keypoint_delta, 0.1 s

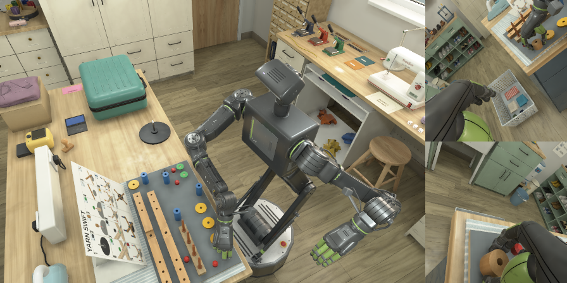R 59 1125 476, 0 100 1, -8 1 -100, 31, tips 15 24 124, 24 69 125, 6 69 125, -10 40 65, -21 39 59. L 392 945 405, 0 100 0, 92 0 40, 96, tips 15 12 123, 21 -106 124, 4 -106 125, -13 -107 122, -28 -104 102. Base. Camera 1150, 0 72 69, 100 0 0

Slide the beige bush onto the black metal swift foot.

R495480507500500485502500516t501514497i499492498m500493498r500500497l500500497 L500500500 B500500500
